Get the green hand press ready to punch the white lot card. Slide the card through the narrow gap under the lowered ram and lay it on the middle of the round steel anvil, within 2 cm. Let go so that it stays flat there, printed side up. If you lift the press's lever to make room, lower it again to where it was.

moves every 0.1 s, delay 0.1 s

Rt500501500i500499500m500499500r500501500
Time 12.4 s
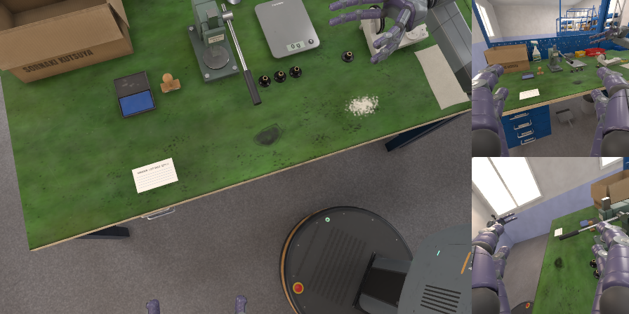C576 R574674372410507456461537584151t522413676i522587676m478587676r478413676e688714322 L483679218496507600600508503151t522588676i522412676m478412676r478588676e569739153

R497505494501500499500t500509500i500491500m500491500r500509500
R492512484503500498500t500512500i500488500m500488500r500512500
R486519475505499496500t500511500i500489500m500489500r500511500
R482523469506499495500t500508499i500490499m500490499r500510499
R480527465507500495500t500505500i500489500m500489500r500511500
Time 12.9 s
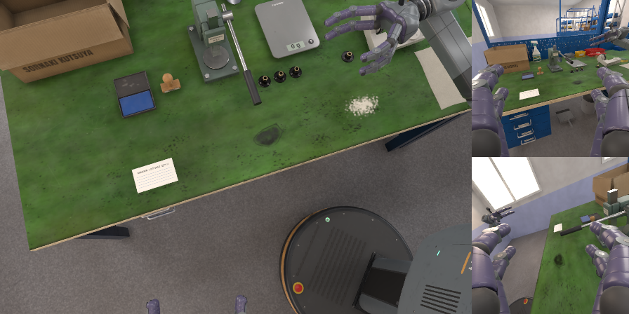C576 R568682363411515456463534586128t522426676i522573676m478573676r478427676e690716318 L483679218496507600600508503151t522588676i522412676m478412676r478588676e569739153

R479529463507500494500t500505500i500489500m500489500r500511500e509501488
R479528462507499494500t500506500i500488500m500488500r500512500e509499491
R479528462507499495500t500508500i500489500m500489500r500511500e507499492
R478528462506499495500t500508500i500489500m500489500r500511500e506499493
R478528462506499495500t500508500i500489500m500489500r500511500e505498497
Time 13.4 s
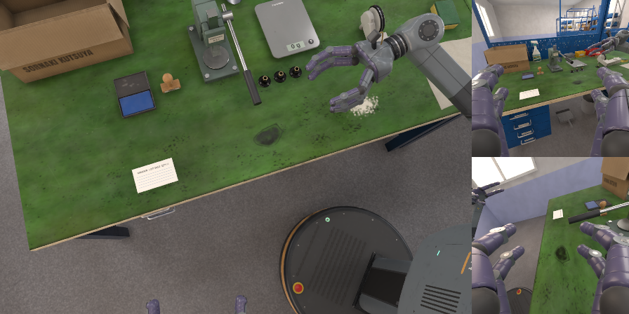C576 R556698342414529458465526590100t522437676i522556676m478556676r478444676e694716313 L483679218496507600600508503151t522588676i522412676m478412676r478588676e569739153

R477528462506499495500t500509500i500495500m500495500r500505500
R476527463507499495500t500509500i500495500m500495500r500505500
R474526464507499496500t500509500i500497500m500497500
R473526464506499496500t500499500i500495500m500495500r500505500
R470524466506500496500t500509500i500482498m500482498r500518498
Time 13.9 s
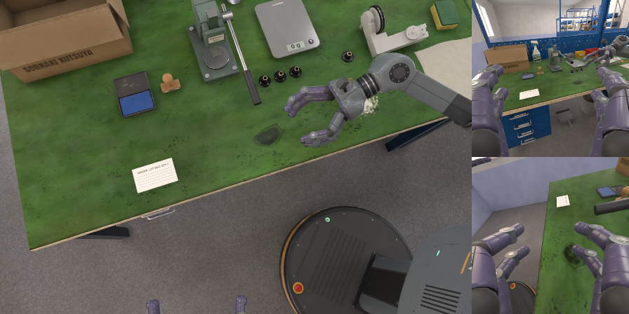C576 R544712324417540460465518592081t522449676i522549676m478549676r478451676e694715314 L483679218496507600600508503151t522588676i522412676m478412676r478588676e569739153

R466523469506500496500t500503500i500496500m500496500r500504500
R463522472506500496500t500514499i500487498m500487498r500513498
R460520477505500497500t500500499i500509501m500509501r500491501e464501528
R458517482505500497500t500498500e457508521
R458513486505500498500e452516510
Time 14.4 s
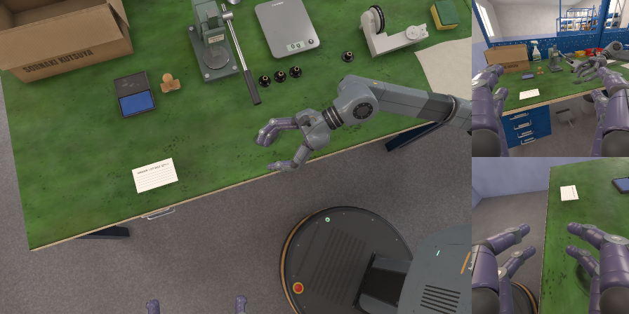C576 R521725307421551465466510593069t522454675i522543676m478543676r478457676e677715330 L483679218496507600600508503151t522588676i522412676m478412676r478588676e569739153

R456511490504500498500e450518504
R452510492503500498500e446516502
R449508495504500498500e444513500
R448508497504501498500e444511497
R447507498503501499500e446507495
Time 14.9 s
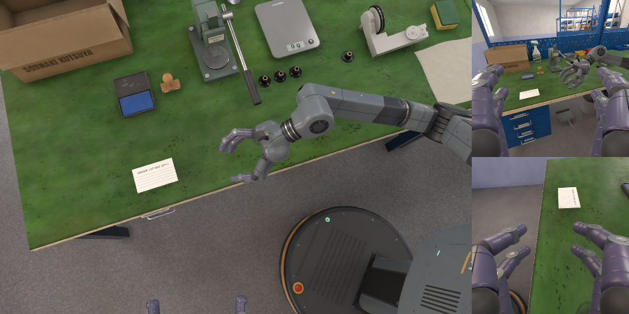C576 R495731303423556469466505594076t522452676i522547676m478547676r478453676e648724331 L483679218496507600600508503151t522588676i522412676m478412676r478588676e569739153

R447507499503501499500e447504492
R447506500502502499500e449501490
R448507499502502499500e450499489
R450508499502502500500e453497488
R454507499502502500500e459495488
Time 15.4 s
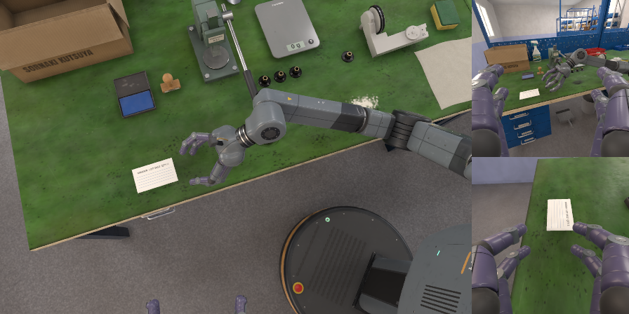C576 R469735303423558472467502594076t522452676i522547676m478547676r478453676e625724327 L483679218496507600600508503151t522588676i522412676m478412676r478588676e569739153

R461506499
R470505499501502500500
R480504500
R490502501
hold
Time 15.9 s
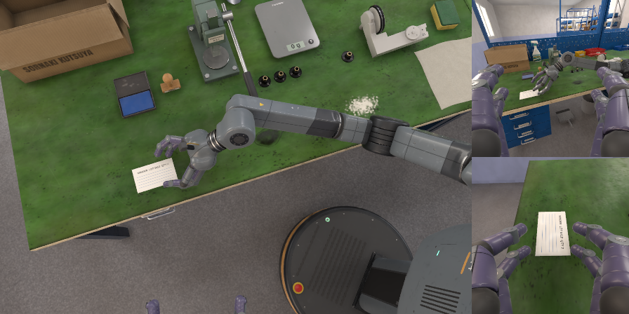C576 R453738302423559475469500595076t522452676i522547676m478547676r478453676e608721322 L483679218496507600600508503151t522588676i522412676m478412676r478588676e569739153

hold
hold
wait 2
R500502501
R499504502500500499500
R499505502
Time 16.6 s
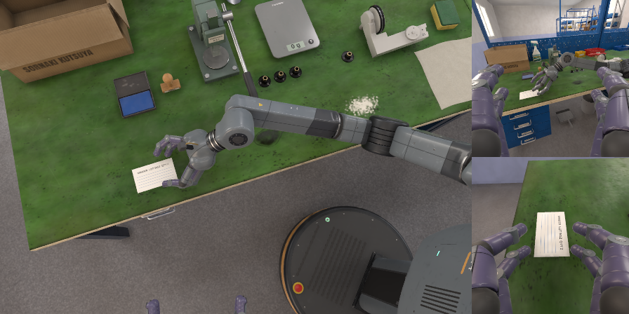C576 R452739302423559475469500595076t522452676i522547676m478547676r478453676e607721322 L483679217496507600600508503151t522588676i522412676m478412676r478588676e569739153

R499504501
R500505501
R500505500
R500505500
R500505500
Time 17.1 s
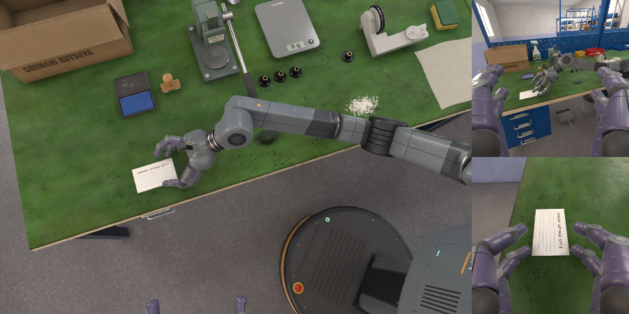C576 R452741303423559475469500595076t522452676i522547676m478547676r478453676e607721321 L483679218496507600600508503151t522588676i522412676m478412676r478588676e569739153

R500505500
R500505500
R500506500m500501500
R500500500500500500500
Rr500499500
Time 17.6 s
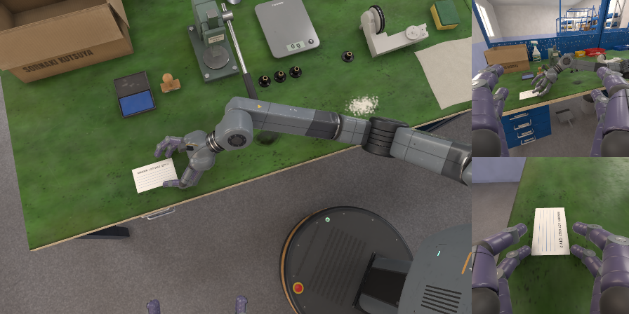C576 R452742303423559475469500595076t522452676i522547676m478547676r478453676e607722321 L483679217496507600600508503151t522588676i522412676m478412676r478588676e569739153

hold
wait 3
Rt500503500i500497500m500498500r500502500
Rt500510500i500495500m500495500r500505500
Rt500505500
Rt500505500i500495500m500495500r500505500
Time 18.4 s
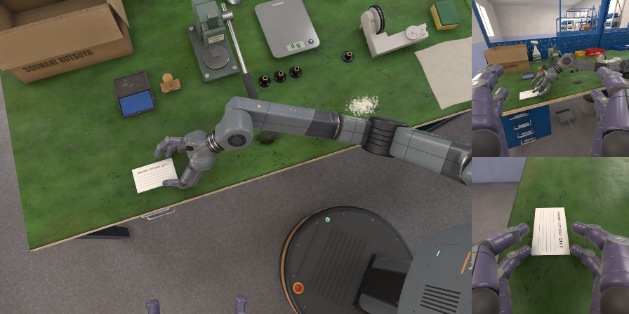C576 R452742303423559475469500595065t522459676i522543676m478544676r478456676e607722321 L483679217496507600600508503151t522588676i522412676m478412676r478588676e569739153

Rt500503500i500495500m500495500r500505500
Ri500495500m500495500r500505500
Rt500501500i500498500m500498500r500502500
Rt500503499i500496499m500496499r500504499
Rr500504499
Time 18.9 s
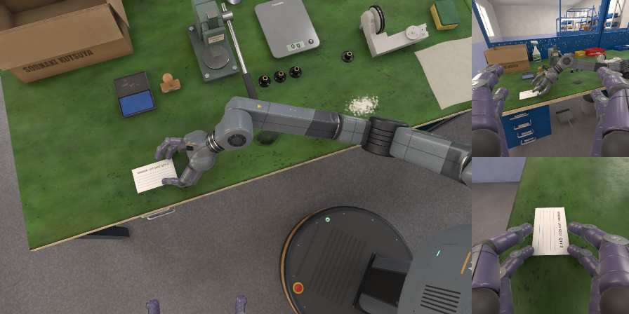C576 R452742303423559475469500595057t522462676i522538676m478540676r478460676e607722321 L483679217496507600600508503151t522588676i522412676m478412676r478588676e569739153

Ri500497499
R500499500t500499500i500501500m500499500r500501500
hold
Rt500499501m500499501
hold
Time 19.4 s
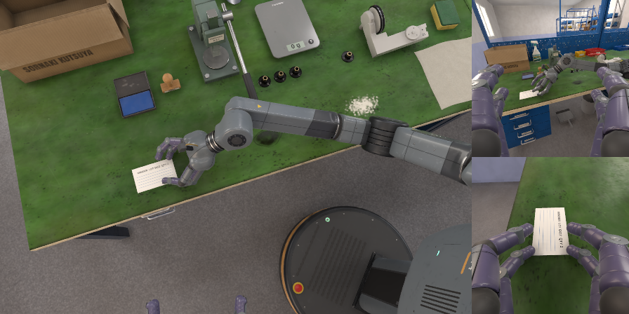C576 R452742303423559475469500595055t522463675i522537676m478539676r478462676e607722321 L483679218496507600600508503151t522588676i522412676m478412676r478588676e569739153

Rm500498501
Rm500498500r500502501
hold
R504498501
R509495501
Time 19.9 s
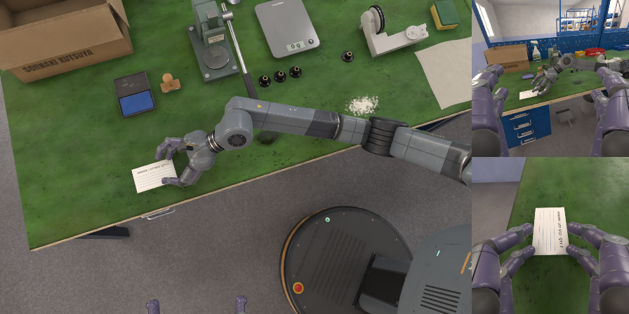C576 R453742303423559475469500595055t522463676i522537676m478538677r478462677e608722322 L483679218496507600600508503151t522588676i522412676m478412676r478588676e569739153

R516491502
R522489502499500501500m500498499r500502499
R528489503
R531490503500500501500
R528491503500500501500r500503499e527504507
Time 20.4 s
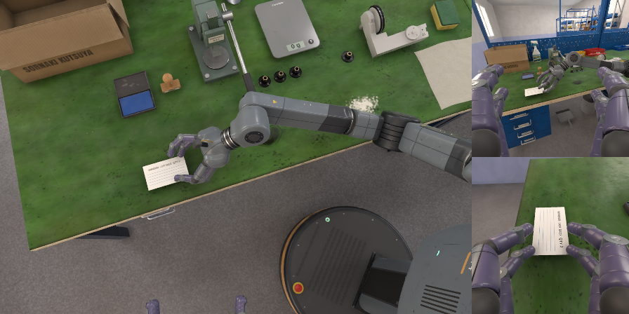C576 R463737304422558475470500595055t522463676i522537676m478538676r478462676e616723325 L483679218496507600600508503151t522588676i522412676m478412676r478588676e569739153

R523494502
R514497501499500500500
Rm500497499
hold
hold
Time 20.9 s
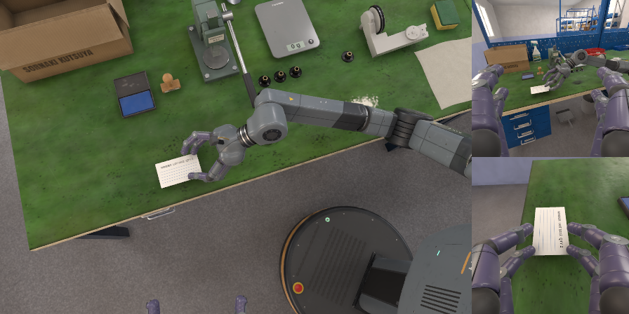C576 R472734305422557475470500595055t522463676i522537676m478538676r478462676e626724328 L483679218496507600600508503151t522588676i522412676m478412676r478588676e569739153

hold
R511501502500501501500m500496500
R524502505
R536503507500502501500
R544503508500503501500r500504499e547499506
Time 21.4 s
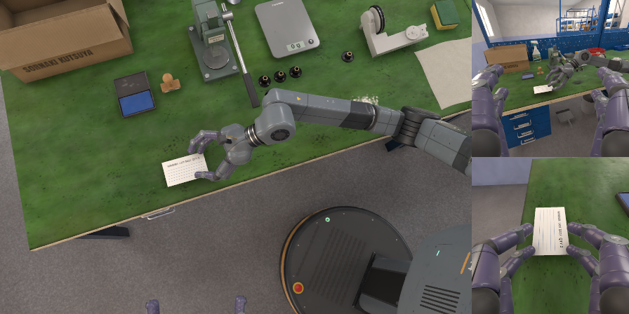C576 R481735307420556477472500596055t522463676i522537676m478538676r478462676e636724330 L483679218496507600600508503151t522588676i522412676m478412676r478588676e569739153

R549504510499503501500e554496505
R551504514499504501500e557490506
R550504518500505501500e558485506
R548504523500505501500e556480505
R544503529500505500500m500495499e551476504
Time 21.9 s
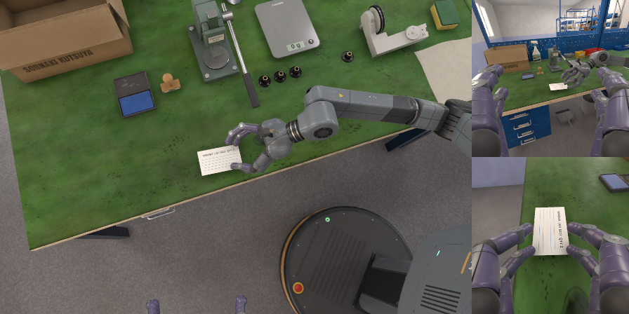C576 R508737315418554484480500598055t522463676i522537676m478538676r478462676e667718333 L483679218496507600600508503151t522588676i522412676m478412676r478588676e569739153

R539501536500506500500e545475502
R531498543500506500500e535478501
R524496548500506499500
R516493552500507499500
R511491553500506499500m500495499r500505500
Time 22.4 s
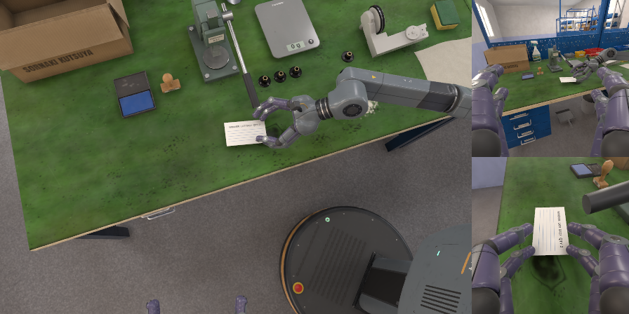C576 R524735338417555493491500600055t522463676i522537676m478538676r478462676e685706334 L483679218496507600600508503151t522588676i522412676m478412676r478588676e569739153

R507491554500506499500
R504491554500505499500e496496506
R501491554501505498500r500505499e491497508
R500493553501505498500m500495499
R500495553500504498500
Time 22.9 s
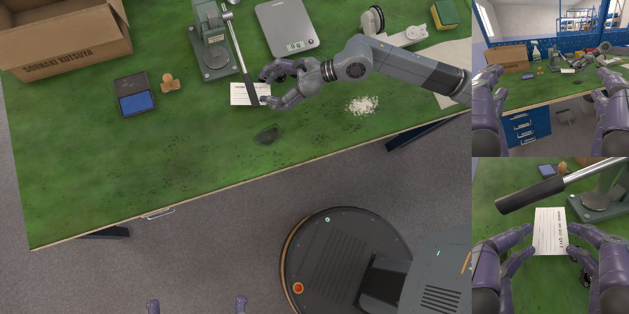C576 R527731365418557500499500600055t522463676i522537676m478538676r478462676e683704337 L483679218496507600600508503151t522588676i522412676m478412676r478588676e569739153

R500498553500503498500r500506499
R499501548501502498500
R499503540m500494499
R499503530500501499500
R499503521500501499500r500506499
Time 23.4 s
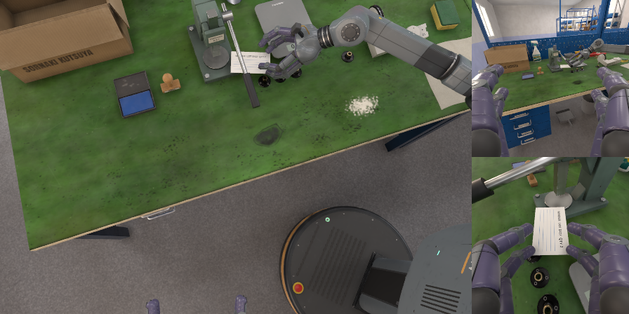C576 R527731391419559502503500600055t522463676i522537676m478538676r478462676e676702343 L483679218496507600600508503151t522588676i522412676m478412676r478588676e569739153

R499502510r500506498
hold
R500500500
hold
Rr500507499
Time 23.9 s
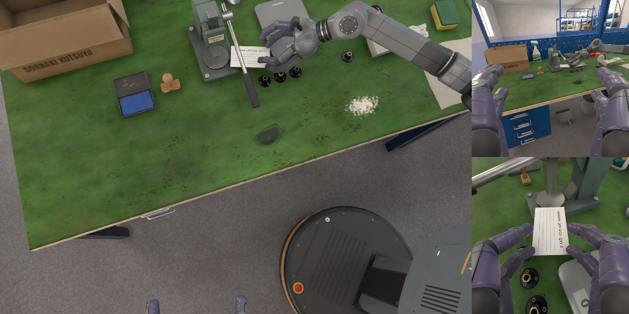C576 R526732395420560503503500600055t522463676i522537676m478538676r478462676e673702344 L483679218496507600600508503151t522588676i522412676m478412676r478588676e569739153

R499500499
R493500500
R487500500
R482499501
R479499501r500508499
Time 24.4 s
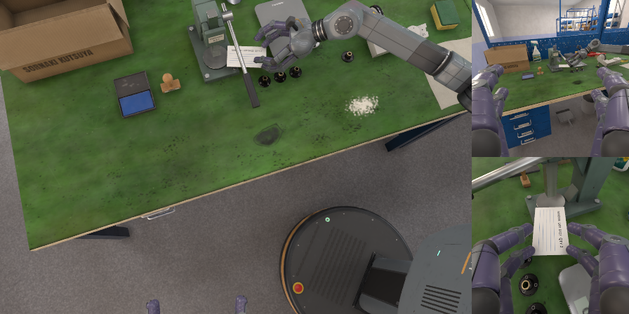C576 R521732395420560503503500600055t522463676i522537676m478538676r478462676e668702345 L483679218496507600600508503151t522588676i522412676m478412676r478588676e569739153

R477499501m500493498
R475500500
R475500501
R475499501500501500500
R478499501
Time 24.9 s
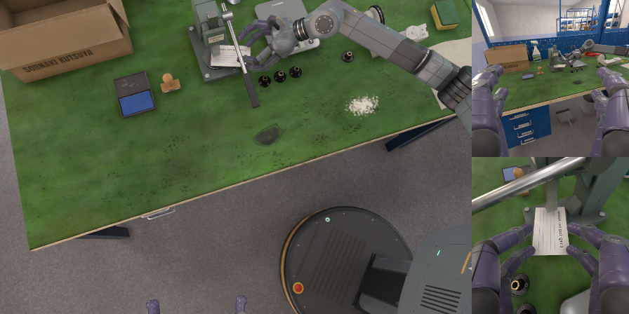C576 R508732396420560503504500600055t522463676i522537676m478538676r478462676e655704348 L483679218496507600600508503151t522588676i522412676m478412676r478588676e569739153

R481500500e481506499
R485502501m500492499e484506498
R488503500
R491504500
R494504500r500509499
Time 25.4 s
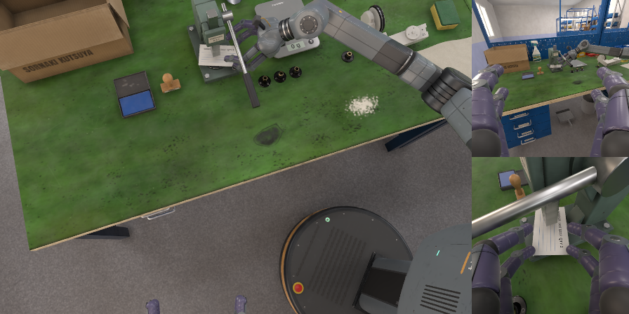C576 R500733396420560503504500600055t522463676i522537676m478538676r478462676e647706347 L483679218496507600600508503151t522588676i522412676m478412676r478588676e569739153

R497502500
hold
Rm500491499r500509498
hold
Rt500496500i500504500m500495499r500505498
Rt500488500i500512500m500504499r500495499
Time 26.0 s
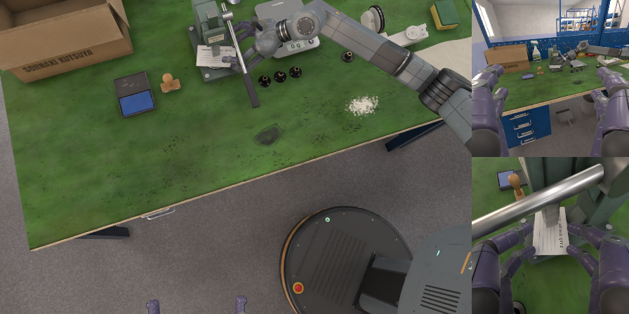C576 R499734396420560503504500600056t522462676i522538676m478539676r478462676e646706347 L483679218496507600600508503151t522588676i522412676m478412676r478588676e569739153

Rt500488500m500507499r500492499
Rm500509499r500490499
Rm500508500r500492500
Rr500495501
R501500500m500503501r500497501
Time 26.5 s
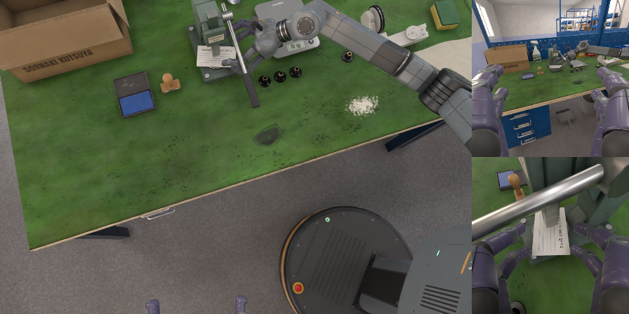C576 R499734396420560503504500600079t522451676i522549676m478547675r478453675e646706347 L483679218496507600600508503151t522588676i522412676m478412676r478588676e569739153

R505499500
R511498500
R519498500
R526497499
R534494498
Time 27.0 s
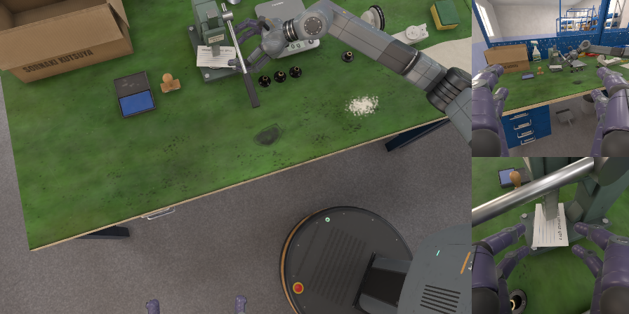C576 R507733396420560504504500600079t522450676i522549676m478549676r478451676e654705347 L483679218496507600600508503151t522588676i522412676m478412676r478588676e569739153

R540491497e539493496
R541486493500499501500e536504487
R541483491e533511481
R537482492500500501500e530507483
R531482493500500502500
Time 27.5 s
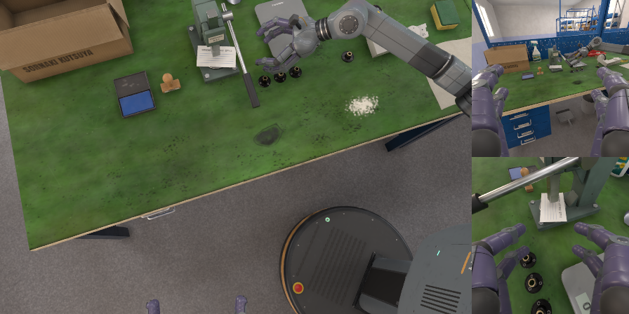C576 R527726393419559504504499600079t522450676i522549676m478549676r478451676e671705343 L483679217496507600600508503151t522588676i522412676m478412676r478588676e569739153

R524485493
R517489495
R509494498
hold
R500500500
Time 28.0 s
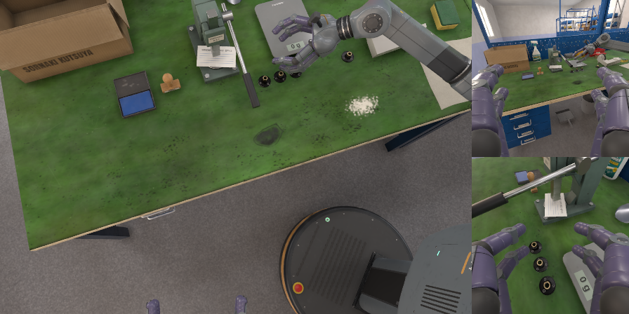C576 R536720390418557503504500600079t522450676i522549676m478549676r478451676e681705337 L483679218496507600600508503151t522588676i522412676m478412676r478588676e569739153

hold
R500500499
R497503491500499501500
R493506482500499502500
R490508475500499502500
R489509470499498502500
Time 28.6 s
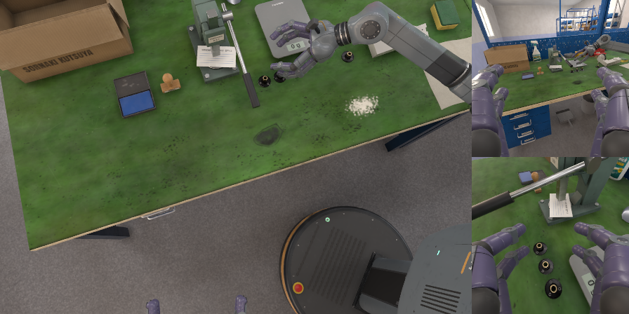C576 R534722385417556503503499600079t522450676i522549676m478549676r478451676e681707336 L483679218496507600600508503151t522588676i522412676m478412676r478588676e569739153

R488511467499498502500
R487511468500499502500
R485511473500499502500
R483511481
R482511490500499501500
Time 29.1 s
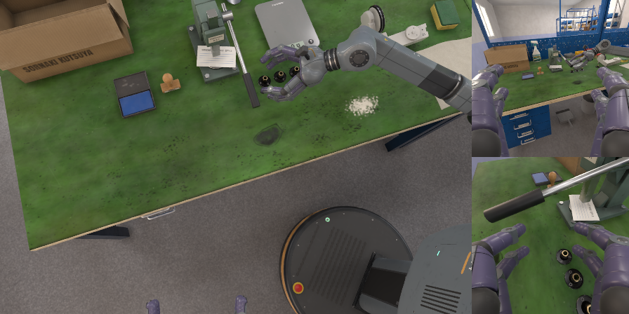C576 R525728368415553500500500600079t522450676i522549676m478549676r478451676e680711333 L483679217496507600600508503151t522588676i522412676m478412676r478588676e569739153

R483510496
R487507499e487506501
R491505500
R495499499
R499494499
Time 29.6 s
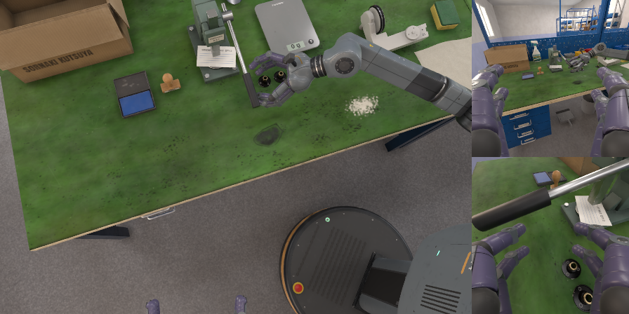C576 R519731367415553500500500600079t522450676i522549676m478549676r478451676e674713334 L483679218496507600600508503151t522588676i522412676m478412676r478588676e569739153

R500491500
R500491499
R500490499
R500489499
R500487499
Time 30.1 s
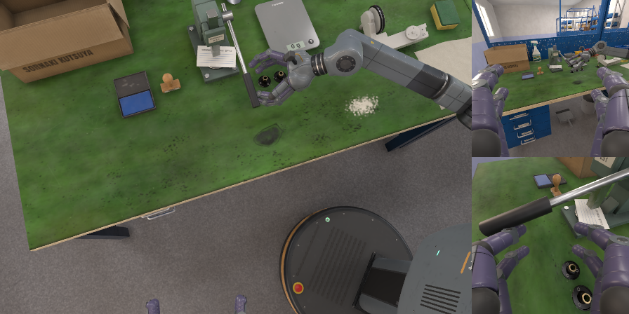C576 R519727367415553500499499600079t521451676i522549676m478549676r478451676e675711336 L483679218496507600600508503151t522588676i522412676m478412676r478588676e569739153

R500487499
R500489499
R500492500
R500494500t501499499
Rt502499499
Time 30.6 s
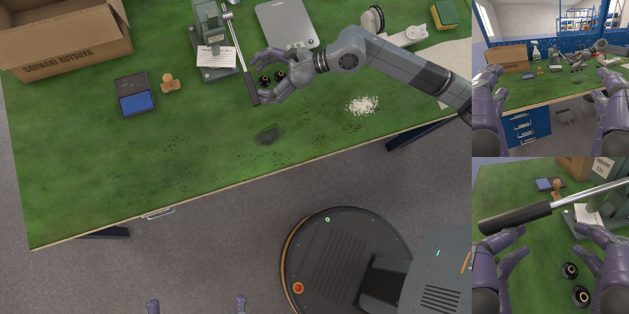C576 R519724366415553500499499600079t521450676i522549676m478549676r478451676e675710337 L483679218496507600600508503151t522588676i522412676m478412676r478588676e569739153

hold
hold
R500495499t501500500
R500494499
R500493500t501500501
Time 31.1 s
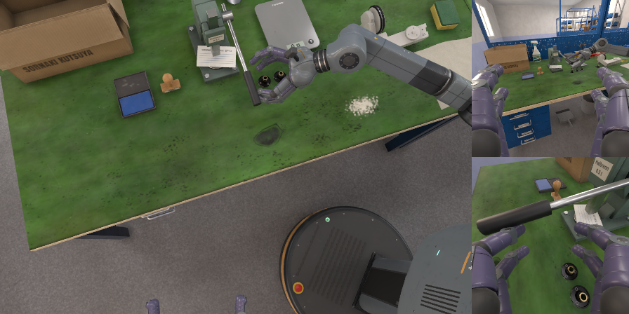C576 R519723366415553500499499600080t522450675i522549676m478549676r478451676e675709337 L483679218496507600600508503151t522588676i522412676m478412676r478588676e569739153

R499493500
hold
R501497500
R506499500t501501500
R514499500
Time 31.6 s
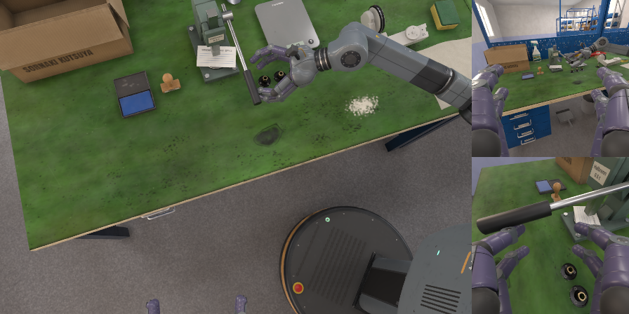C576 R520721366415553500499499600080t523450676i522549676m478549676r478451676e676709337 L483679218496507600600508503151t522588676i522412676m478412676r478588676e569739153

R523500500
R530501500t499500500e523503483
R536495500499500498500e525502482
R539487500499500497500
R536484500499500497500
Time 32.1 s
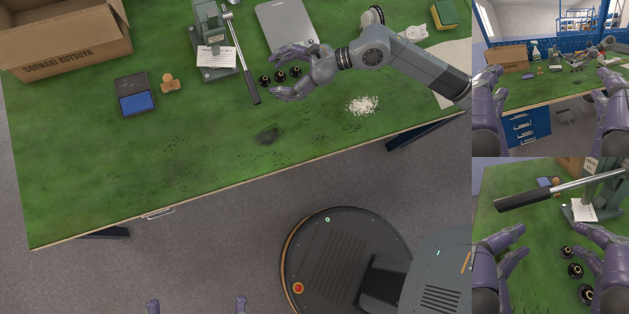C576 R535719366416554500500500600080t522450676i522549676m478549676r478451676e685709330 L483679218496507600600508503151t522588676i522412676m478412676r478588676e569739153

R531485500499500497500
R524488500500500497500
R518491500
R509495500
hold
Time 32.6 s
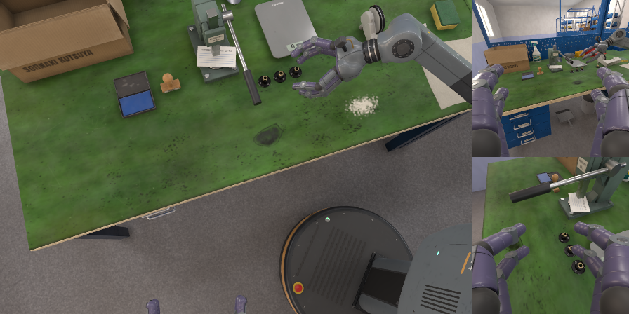C576 R549712366418557500500501600080t522450676i522549676m478549676r478451676e694708323 L483679218496507600600508503151t522588676i522412676m478412676r478588676e569739153

hold
hold
R501500500
hold
hold
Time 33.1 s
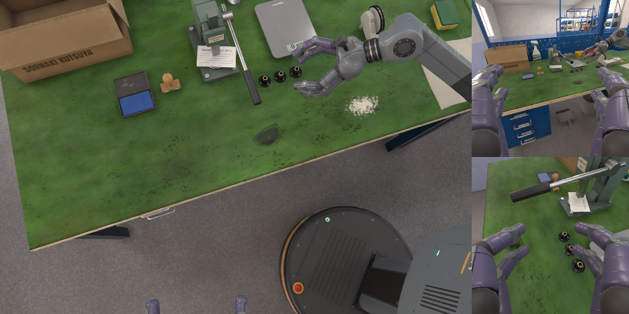C576 R549712366418557500500501600080t522450676i522549676m478549676r478451676e694708323 L483679218496507600600508503151t522588676i522412676m478412676r478588676e569739153

hold
hold
hold
hold
hold
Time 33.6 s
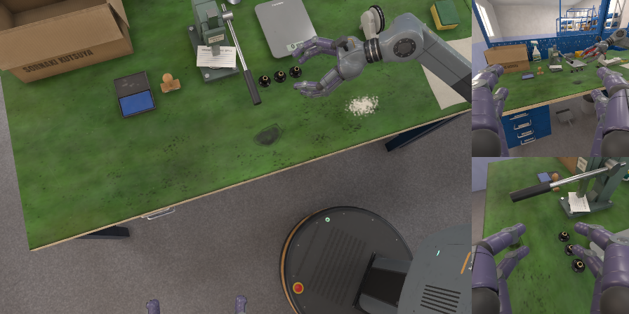C576 R549712366418557500500501600080t522450676i522549676m478549676r478451676e694708323 L483679218496507600600508503151t522588676i522412676m478412676r478588676e569739153

hold
hold
hold
hold
hold
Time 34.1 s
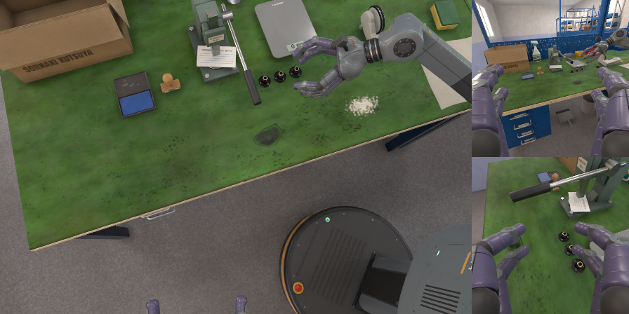C576 R549712366418557500500501600080t522450676i522549676m478549676r478451676e694708323 L483679218496507600600508503151t522588676i522412676m478412676r478588676e569739153

done
